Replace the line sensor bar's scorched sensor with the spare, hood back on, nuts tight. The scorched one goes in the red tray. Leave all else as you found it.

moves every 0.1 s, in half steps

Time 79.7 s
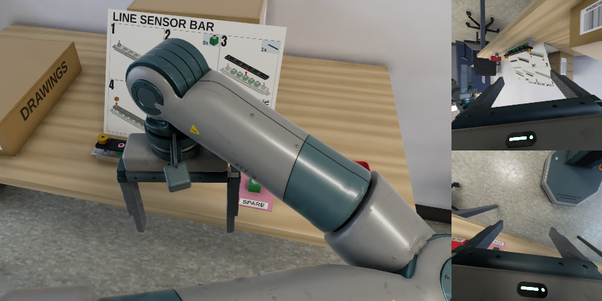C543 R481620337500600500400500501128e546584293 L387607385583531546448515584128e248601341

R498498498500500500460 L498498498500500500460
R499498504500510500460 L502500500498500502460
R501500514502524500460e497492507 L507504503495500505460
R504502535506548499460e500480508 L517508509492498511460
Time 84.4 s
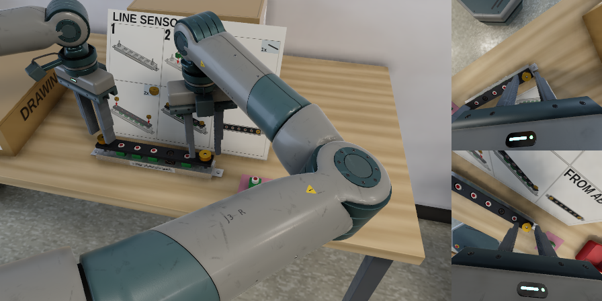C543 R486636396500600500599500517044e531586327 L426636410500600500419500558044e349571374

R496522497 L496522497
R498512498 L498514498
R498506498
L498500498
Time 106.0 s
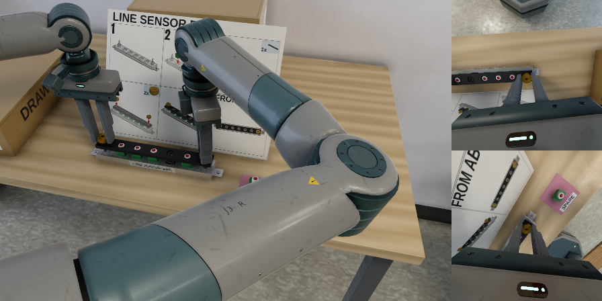C543 R486639396500600500521500402024e532582326 L426639410500600500401500514026e349572374

R498496498500358500500 L498498498500358500500e504502499
R498496498500358500500e499498504 L498498498500358500500
R498496498500358500500 L498498498500358500500
R498496500500358500500 L498498498500358500500
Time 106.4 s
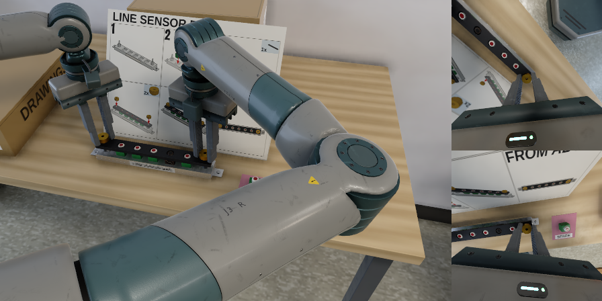C543 R486639396500600500591500460024e532581326 L426639410500600500431500428026e349571374

R498496500500356500500 L498498498500356500500
R498496500500356500500 L498498498500356500500
R498496498500358500500 L498498498500358500500
R498496498500358500500e500494502 L498498498500358500500e505506497
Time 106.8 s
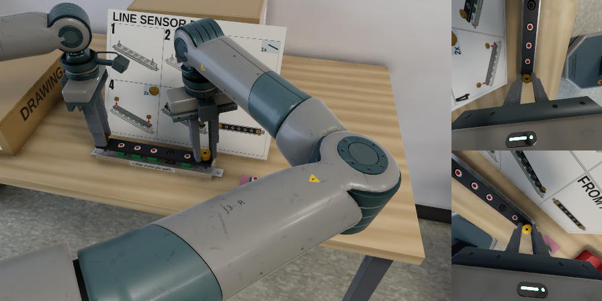C543 R486639396500600500591500542024e532581326 L426639410500600500508500400026e349573374

R498496498500358500500 L498498498500358500500
R498496498500356500500 L498498498500356500500
R498496498500358500500 L498498498500356500500e505504497
R498496498500358500500 L498498498500358500500
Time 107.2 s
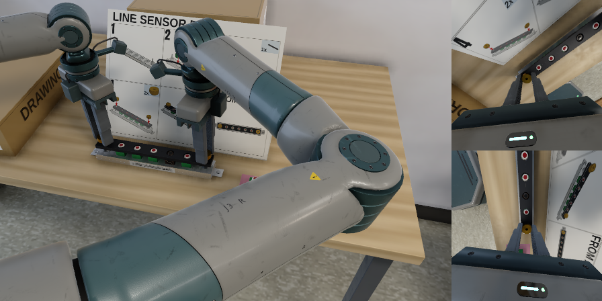C543 R486639396500600500529500596024e533580326 L426639410500600500580500440025e349574374

R498496498500358500500 L496498497500358500500
R498496498500356500500 L496498497500358500500e504506499
R498496498500356500500 L498498498500358500500
R498496498500358500500e499494504 L498498498500358500500
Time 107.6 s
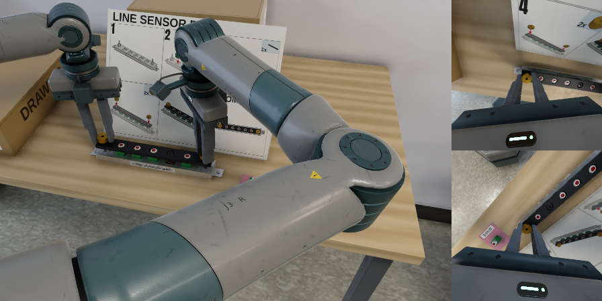C543 R486639396500600500448500585024e533579326 L426639410500600500598500520025e349574374

R498494498500358500500 L498496498500358500500
R498494498500358500500 L498494498502356500500e505506497
R498490498500358500500 L498490498502356500500
R498490500500360498500 L498488498500360500500e505500497
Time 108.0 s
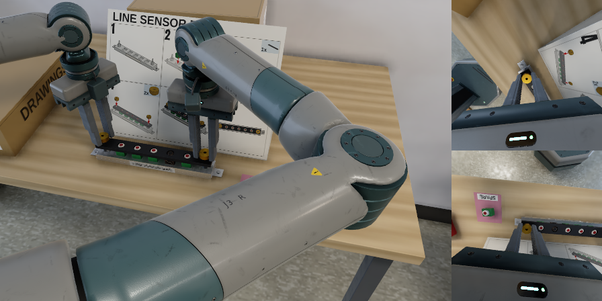C543 R486638396500600500402500518024e533578325 L426638410500600500550500587025e349575374

R498490500500394498500 L498492498500396498500e504498501
L498494500500442498500e504498501
R498496498500478500500
L498494498500494500500
